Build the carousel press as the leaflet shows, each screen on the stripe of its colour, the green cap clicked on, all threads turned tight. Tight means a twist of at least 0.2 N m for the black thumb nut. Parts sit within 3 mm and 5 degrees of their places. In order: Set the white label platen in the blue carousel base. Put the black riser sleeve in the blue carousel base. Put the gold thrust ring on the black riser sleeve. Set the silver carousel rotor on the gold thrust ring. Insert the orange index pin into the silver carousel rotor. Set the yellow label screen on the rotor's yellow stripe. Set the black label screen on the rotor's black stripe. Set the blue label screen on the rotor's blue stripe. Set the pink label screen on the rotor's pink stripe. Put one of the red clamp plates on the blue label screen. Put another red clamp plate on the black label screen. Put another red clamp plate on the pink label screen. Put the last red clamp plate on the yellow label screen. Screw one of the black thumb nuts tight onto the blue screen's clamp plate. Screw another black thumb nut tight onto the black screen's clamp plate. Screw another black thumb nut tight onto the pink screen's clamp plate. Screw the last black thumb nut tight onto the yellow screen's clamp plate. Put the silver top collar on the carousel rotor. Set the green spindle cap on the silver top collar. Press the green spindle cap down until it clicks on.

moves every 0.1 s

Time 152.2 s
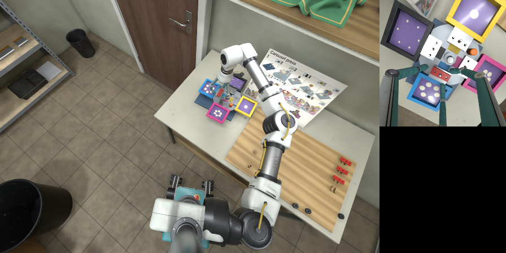C570 R541717386501600500448500415057t500450700i522513700m475515700e584654308

hold
Ri501500499
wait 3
R500491497
R504483494
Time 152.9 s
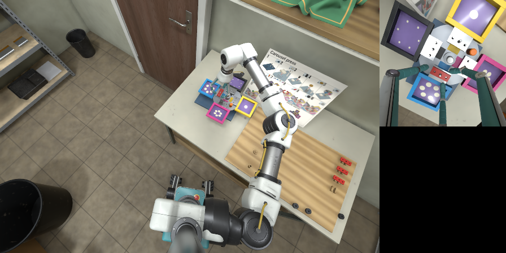C570 R541716386501600500448500415056t500451700i523513699m477514700e584654308

R517475484
R533474472500499500500
R550481458500497500500
R561492450499494500500e563500457
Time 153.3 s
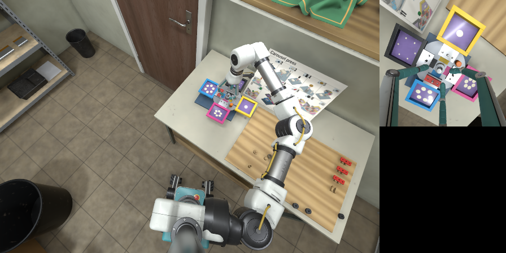C570 R553709377501600501449501414056t500451700i523513699m477514700e595651302

R566500445499490500500
R567504443499486500500
R567505443499482500500
R567506443499479500500
